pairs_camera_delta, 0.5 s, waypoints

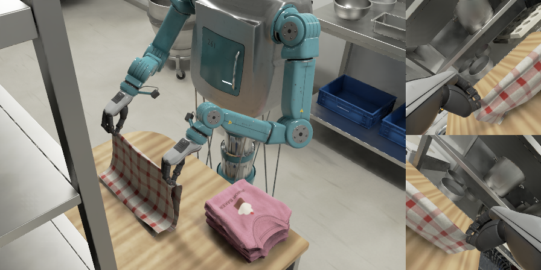R -295 -14 1411, -12 84 53, -73 29 -62, 0, tips 16 44 123, 24 55 125, 5 54 124. L -89 129 1233, -12 84 53, 73 -29 62, 0, tips 16 -42 123, 23 -56 125, 4 -53 124. Base. Camera 1848, 0 -78 -62

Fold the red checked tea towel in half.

R: position x=+27 y=+9 z=+38 rotation rx=+1.2 ry=+0.7 rz=-0.8 thumb thumb_x=+2 thumb_y=+21 thumb_z=-10 index index_x=-3 index_y=-15 index_z=-7 middle middle_x=+0 middle_y=-7 middle_z=-3 | L: position x=+27 y=+8 z=+37 rotation rx=+0.9 ry=+0.8 rz=-0.9 grip=+1 thumb thumb_x=+3 thumb_y=-22 thumb_z=-10 index index_x=-2 index_y=+16 index_z=-7 middle middle_x=+1 middle_y=+6 middle_z=-3 | base forward=+0 left=+0 turn_left=+0.0
